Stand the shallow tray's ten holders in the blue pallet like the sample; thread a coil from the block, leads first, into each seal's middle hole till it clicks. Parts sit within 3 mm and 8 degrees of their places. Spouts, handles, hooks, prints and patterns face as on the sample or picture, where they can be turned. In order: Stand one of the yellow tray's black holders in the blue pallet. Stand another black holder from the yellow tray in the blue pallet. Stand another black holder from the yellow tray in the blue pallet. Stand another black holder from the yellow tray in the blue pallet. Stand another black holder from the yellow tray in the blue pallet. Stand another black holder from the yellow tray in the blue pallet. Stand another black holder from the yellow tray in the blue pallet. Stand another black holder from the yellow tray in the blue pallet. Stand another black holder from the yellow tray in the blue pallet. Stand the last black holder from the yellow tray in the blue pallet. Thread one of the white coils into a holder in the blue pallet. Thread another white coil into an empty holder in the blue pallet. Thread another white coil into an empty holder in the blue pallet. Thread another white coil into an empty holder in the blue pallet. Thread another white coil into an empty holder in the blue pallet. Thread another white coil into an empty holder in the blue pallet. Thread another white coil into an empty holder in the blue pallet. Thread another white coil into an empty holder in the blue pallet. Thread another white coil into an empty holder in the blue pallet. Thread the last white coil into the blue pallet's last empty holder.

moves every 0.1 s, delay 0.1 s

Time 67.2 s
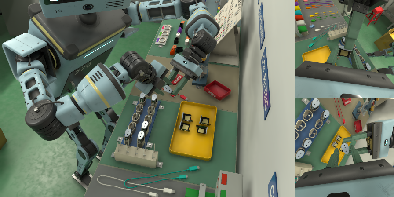C542 R519677457548577541557437552036e428660400 L520678456442564450435500576039e549645561

R503505503
R502504502
R501503501500500500480
hold
hold
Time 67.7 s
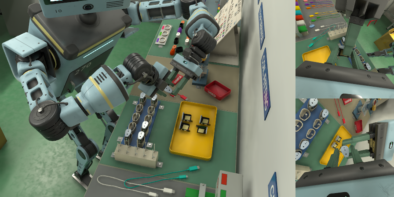C542 R520679458548577541557437552026e429661400 L520678456442564450435500576039e549645561

R500500500
L501499500500500500511
hold
L500500500
hold
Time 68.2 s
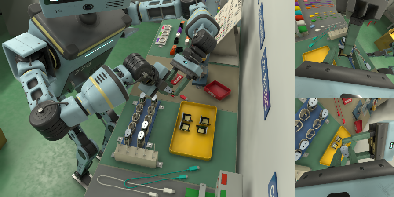C542 R521679458548577541557437552022e429661400 L520678456442564450435500576050e549645561

R499501499 L500499501
R496505497 L506494505
R492509496500501501500 L513490510500501499500
R490510500500504505500 L517494509497507493500
R489511505500507509500 L517501506494513486500
R490510511499511513500e506487503 L516508504492518482500
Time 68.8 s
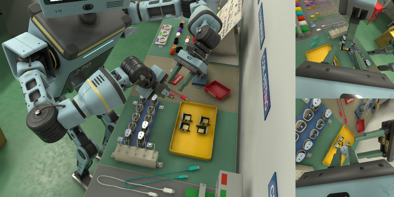C542 R517683458546580539563440549022e427662399 L526675460443567452441508581050e549644562

R490510515499514515500 L515511503491520480466e499500494
R490509518499515516500 L514512503492522480500e498498492
R490508518498516516500 L514512502492523480500
R491508518497516515500 L514514501493523481500
R491509518497517515500 L514514501494524482500
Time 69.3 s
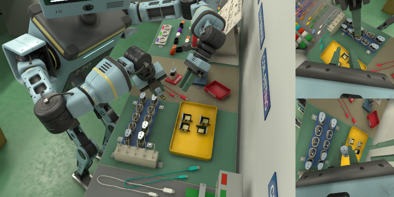C542 R511688466531592525588462530022e436653405 L534682461453579461486536592016e549645558

R491511517497517514500 L514513501494525482500
R492513515496517513500 L513513501495525482500
R492515512494518513500 L513513501496526483500
R493517510494518513500 L513513501496527484500
R494520508494518512500e517495517 L513513501497527485500
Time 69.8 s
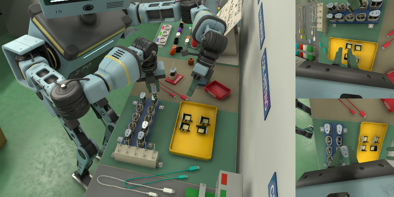C542 R506695474512599509599488500022e447649414 L542689462465590473542541581016e548647552

R495521505493516510500 L513513501498527486500
R497521503495511507500 L513513501499528486500
R499522502498506503500 L513513502499528487500
R500519500 L512514501500528488500
R499514500500500500500 L512514501501529488500e496500488
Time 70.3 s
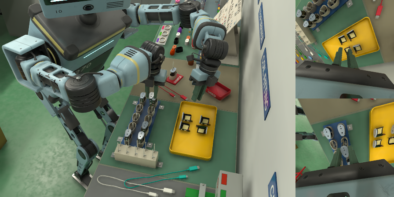C542 R505707476500600499598500479022e452651419 L549696463478596484585527545016e546649546

R500508500 L511514501502529489500e496501488
R500505500 L511514502502529490500e497503490
R500504500 L510516502503529491500e496502491
R500504500 L509516502504528491500e497505490
L507516501504523493500e498507492
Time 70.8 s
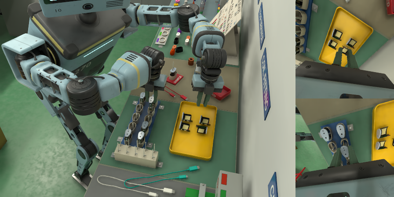C542 R505711476500600500598500479022e452653419 L555705463492600497599508492016e544650540

L505518501503515496500e498506495
L503518501501508498500
L500514500
L500509500500500500500
L500504500
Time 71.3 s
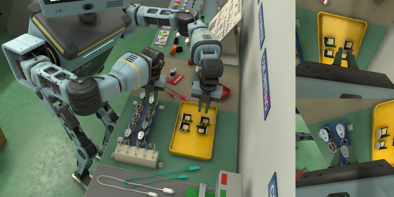C542 R505711476500600500598500479022e452653419 L557713464497600501596503472016e544653539

hold
hold
L500500500
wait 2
R500505499499502501500 L499509500
R500510499499503502500 L498517500501500501500
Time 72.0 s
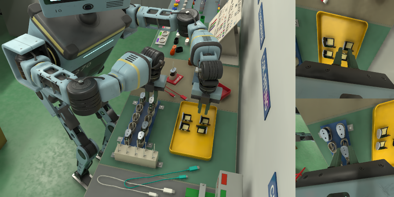C542 R504713476499600499597501477022e453653419 L556717464497600501596503473016e544654539

R500513499 L499519500
R500513499 L499516500
R499511500 L499513500
R499508500 L500509500
R499506500 L500506500
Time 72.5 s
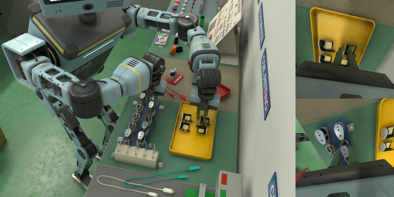C542 R504718476498600499597502476022e453657419 L556724464496600502596504473016e544659538

R499504499499500500511 L500504501500500500484
R500502499 L500502500
L500501500
hold
R500499500 L500499500
R500494501 L500492500
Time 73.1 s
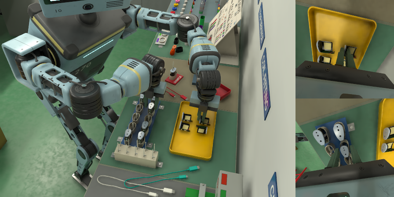C542 R504719476498600498597501476033e453657419 L556725464497600502596504473007e544659538

R500487501501501500500 L500483499499499501500
R501477501503503497500e494488495 L499473498496494503500
R502469499505507494519 L496466497493488506500
R503462496509511491500 L490464496490482510500
R504459493512514488500 L485465495488478512500
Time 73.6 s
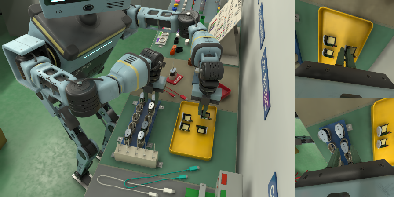C542 R505708476504600504595497469044e448652415 L555712463490599493599509485007e546654544

R506460487514516488500e471493477 L479469494488477514500e508491525
R507462482515516488500e467495476 L475470493488478516500
R508464477516515489500 L472472493489479517500
R508466475517514490500 L470475493490479519500
R509467473518514490500 L470475494491480520500
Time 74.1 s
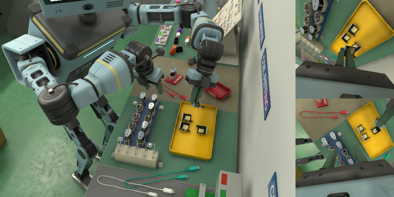C542 R509684465533590528578491438052e431651403 L540693459470587462588541525007e550652557

R509467473518514491500 L470474494492481521500
R509471476515511493500 L470475494493482522500
R510477480511508495500 L471476495494484522500
R511488487506504497500 L476478496495488518500
R510498493502501499500e502499501 L481483497497492513500e501502504
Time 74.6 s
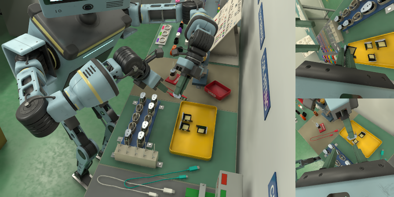C542 R515671453549577541565500424052e422655398 L525680456456567440555573541007e552654565

R507503499 L486488498498495507500e501496503
R505504502 L491493499
R503504502 L494495499
L497497499
R500501500
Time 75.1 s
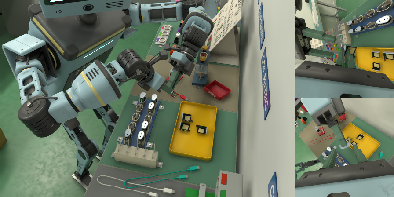C542 R517672453549577542565500424052e424655398 L520676456455563437549577542007e551652566

R500501501 L499500500
hold
hold
hold
R504506504
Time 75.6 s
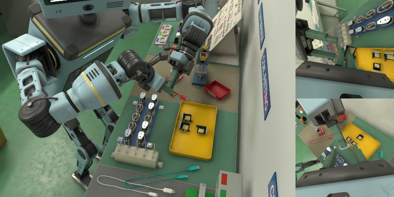C542 R517673453549577542565500424052e424655398 L519676456455563437549577542007e551652566

R507512507
R508513507
R507511506500499500500
R505508504
R503505502
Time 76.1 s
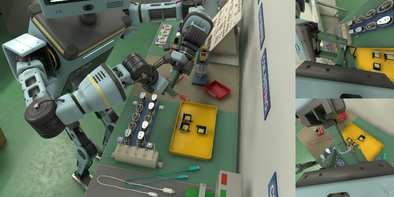C542 R521679457548577542566500425052e427657400 L519676456455563437549577542007e551652566

R502503502
R501502501500500500482
R501501501
hold
R500500500
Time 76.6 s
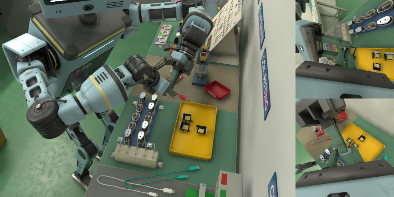C542 R521680457548577542566500425040e428658400 L520676456455563437549577542007e551652566

L500500500500500500510
R500500500500500500493
R500500500500500500504
hold
R499501499 L501499501
R494506496500501501500 L504494506
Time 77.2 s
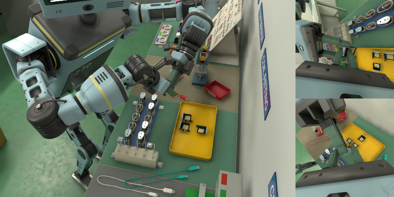C542 R521680457548577542566500425040e428658400 L520676456455563437549577542017e551652566

R488512495500503503500 L509490510
R482514503500508510500e494492498 L517497509504498499500
R477513513499513516500 L525508505509495498532
R475511521498517520500 L531521500514492496500
R474511525497520521500 L535531495519489494500
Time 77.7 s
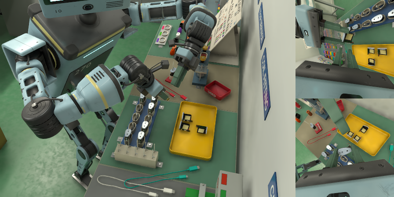C542 R511686461538587532549511413040e427653400 L531678459461572443548569554035e551649567

R473509526496522521500 L536536492521487493500
R473509525495523520500 L536536492520486492500
R474513525494523519500e522478519 L536537492519485491500
R476518523493523518500e523481521 L535537492519484491500
R480524517492524517500 L531537492517484490500
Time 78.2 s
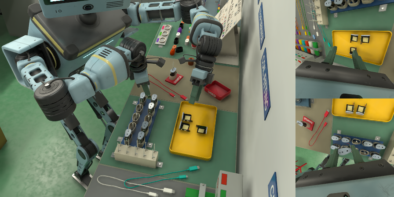C542 R497692473516598512508511401040e438642410 L548696455482592465538539584049e547646548

R485530512492523514500 L525536493515486490500
R491532507494515509500 L515532494510491493500
R496529503497506504500 L507525495504496497500
R499521501 L503517497
R500514500 L500510498
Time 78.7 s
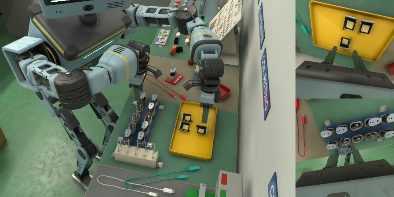C542 R491708478499600499479499402040e447645415 L558713452498598482525518595049e543651537

R500507500 L499506499
R500504500 L499503499
L500502499
hold
hold
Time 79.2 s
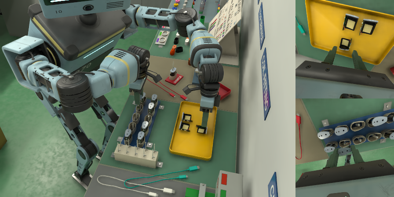C542 R491711478500600499479499402040e447646415 L558715451498598481525519595049e543652536

R500500500
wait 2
R500505500500501501500 L500508499
R500510500500502501500e502503501 L500516497
R501513499e502503501 L500518497e498506493
R501514499500501500500 L500515497
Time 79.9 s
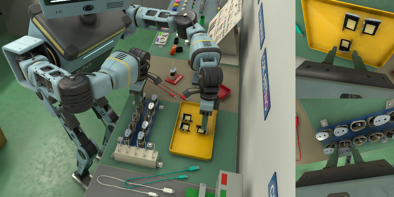C542 R492715478499600499477499403040e448647415 L558721450498598482525518595049e542654535

R500512500 L499511497500500500500
R499509500 L499510499
R499506499 L500506499
R499505500500500500510 L501504499500500500485
R499503500500500500505
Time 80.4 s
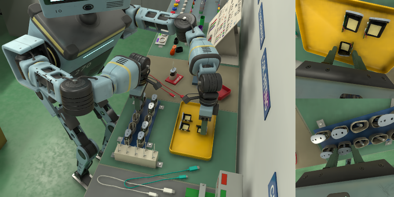C542 R491719478499600499477499403047e448650415 L557725449498598482525518595045e541657533

hold
L499500500
R501498500 L499499500
R501491500 L500493501
R500483500500498500500 L501486503500501500500
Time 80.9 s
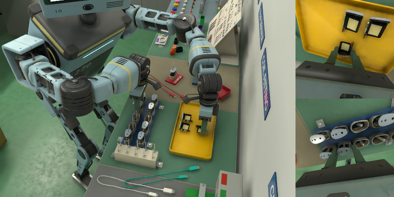C542 R491718478499600500477499403045e448649415 L557724449498598482525518595039e542656533

R500477500501490498500 L500478504499506501500
R501475500503480495491 L498474504497513501500
R502476500504474494500 L496476504495519502500
R503478498504472493500e487494491 L495479503494524502500
R505480497503472492500 L492482502493526501500
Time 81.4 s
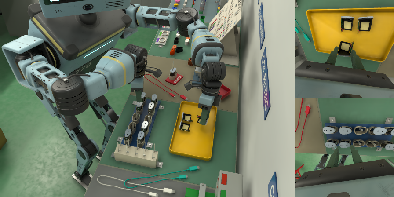C542 R493704477508599507519505402036e443646411 L556711451488596476554527580039e544652539

R506480495502471491500 L490482502492525501500
R506481494502471490500 L489483502492525501500
R506482493501471490500 L487484502491525500500
R507482491500472489500 L486484502490525500500
R509483490500472489500e486501491 L485484502489525500500
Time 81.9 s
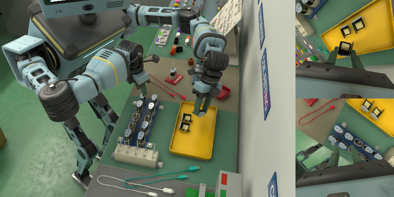C542 R496695474519597516564500423036e435647406 L550702453476592468581537545039e547653546

R509484489499472488500e486503491 L484486502489524499500
R509485488498472487500e488507492 L483487501488524499500
R509485488497472487500e489506493 L483487502487523499500
R510485488496473487500 L483486502486523498500
R510485488496474486500 L483487502486523497500
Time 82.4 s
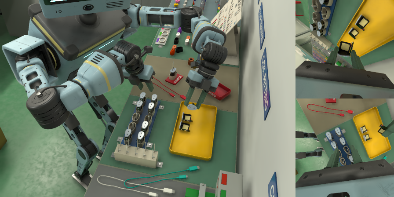C542 R501686468530592526592479467036e428650401 L540694454463584461592539495039e549656551

R509485487496474485500 L483487501485522497500
R509485487495474485500 L482487501485522497500
R510485488494474484500 L482487502484521497500
R510485488493475483500e492505495 L483486502483520496500e502506509
R510485487493476483500e491504497 L483486502483520496500e502506507
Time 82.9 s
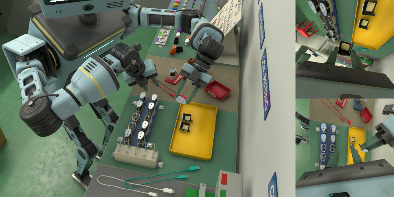C542 R507678461541584535586451516036e423654398 L531687455451574454583523449039e550660556

R510485488492476483500 L483486502483519496500
R511487488492478483500 L484488501484517496500
R514489488494484487500 L486489501487513497500
R516493489496490492500 L487490502492508498500
R513499496498495496500 L490492502496504499500
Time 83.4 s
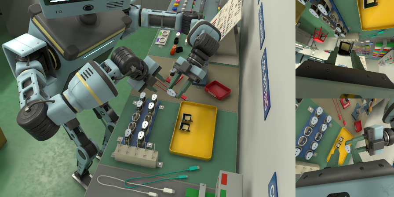C542 R514671454549577542559436549036e423658398 L522679456442565451565500424039e551664558

R509504501 L493494501
R505505502 L496496501
R503504501 L497498501
R501502501
hold
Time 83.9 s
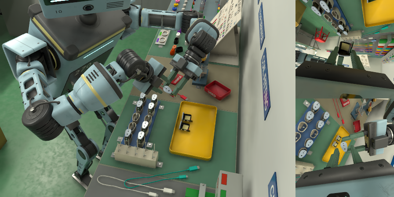C542 R516673455549576542558436549036e425659399 L520678456442565451565500424039e551663558

hold
hold
R504507503500499500500
R507513505
R507514506500499499500
R506511505
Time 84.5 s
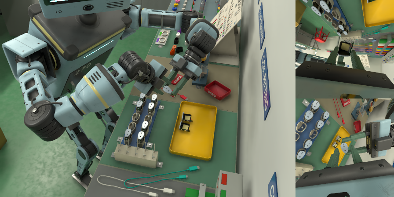C542 R518676456549576542558435550036e427661399 L520678456442565451565500424039e551663558

R504508504
R503505503
R503503502
R502502501500500500481e500498500
hold
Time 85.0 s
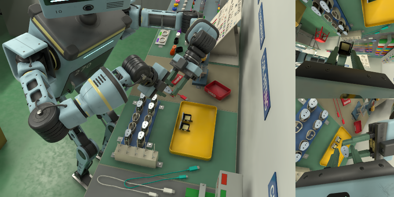C542 R520680458549576543557435550036e428662400 L520678456442565451565500424039e551663558

hold
R500500500
L500499500500500500511
R500500500500500500494
hold
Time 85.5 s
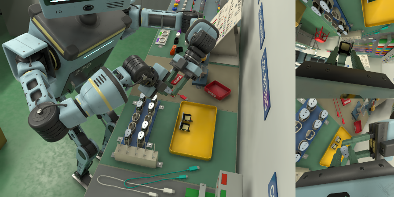C542 R520680458549576543557435550022e428662400 L520678456442565451565500424050e551663558

hold
R499501500500500501500 L501500500
R493507497500501502500 L506495505
R485512495500503504500 L511491509501500500500
R478514498500509511500 L515498511506497498500
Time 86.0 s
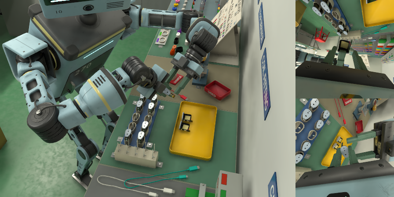C542 R516684457547579541563438548022e426663399 L524676459442566451565501424050e551662559

R473513504499515518500 L516509511512494496464
R472511509498519521500 L516521510518490493500
R471510511497521521500e507478505 L515528509522487491500
R471510512496521521500 L514531508523486490500
R471511512495522520500 L513531508523485489500
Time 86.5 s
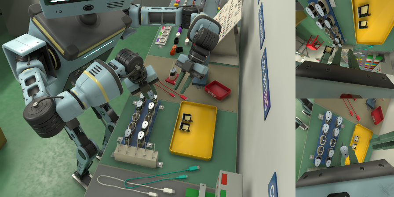C542 R502689461528593524591467523022e427654400 L531687464460586467579514441014e550655557

R474516510493522519500 L513532508521483487500e495484484
R477520509492523517500 L512531507520483486500e493485483
R481524507492523516500 L511530507519483486500e492488479
R486528503491521514500 L509530506516484486500
R492528501494514509500 L506527504511488489500
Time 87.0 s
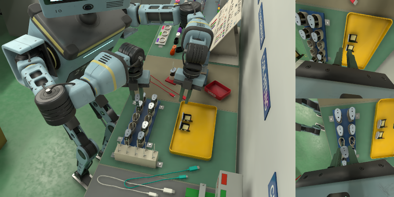C542 R490701465503600502599497484022e436649406 L537705467490599495596508474014e547649547

R497526501497506504500 L504523503507493493500
R499520500 L502518502504497496500
R500513500 L500512500501499499500
R500507500 L499507500
R500504500 L499504500
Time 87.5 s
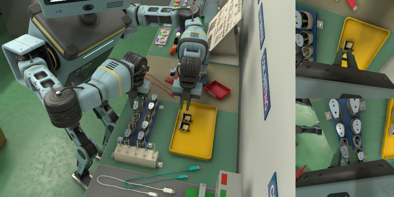C542 R489710465499600499598500479022e439654407 L538714468497600501598503482014e546651544

hold
R500501500
hold
L500500500
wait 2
R500504500500501500500 L500509500
R500510500e501500501 L500517500
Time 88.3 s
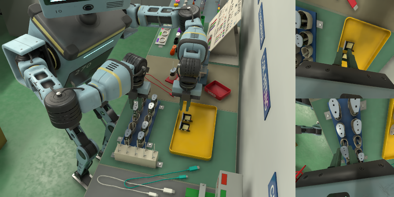C542 R489711465500600499598500479022e439654407 L538714468497600501598503481014e546652544

R500514500499501501500e502502501 L500519500
R499514500 L500516500
R499513500500500500500 L500513500
R499510500 L500509500
R499506500 L500506500
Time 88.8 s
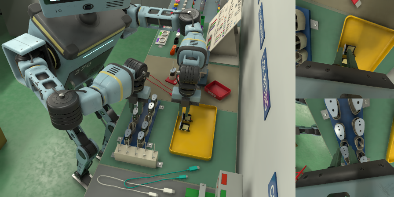C542 R488718465499600498598501478022e439657407 L538723468497600501598503482014e546656543

R500504500500500500511 L499504500500500501486
L500502500
R500501500
hold
R500499499 L500499500
